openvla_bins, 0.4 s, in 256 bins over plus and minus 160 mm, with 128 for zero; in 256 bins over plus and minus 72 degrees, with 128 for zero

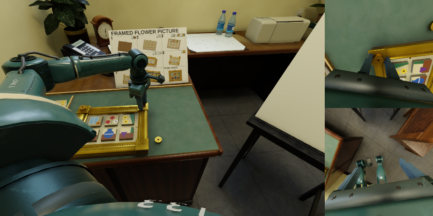R 355 112 212, 0 73 68, 80 41 -44, 110. L -88 -18 690, 0 73 68, -29 66 -70, 34. Base. Head 37 43. Camera 1274, 0 -73 -68

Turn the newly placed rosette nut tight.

128 128 128 128 128 128 255 128 128 128 128 67 71 79 128 128 128 128 128
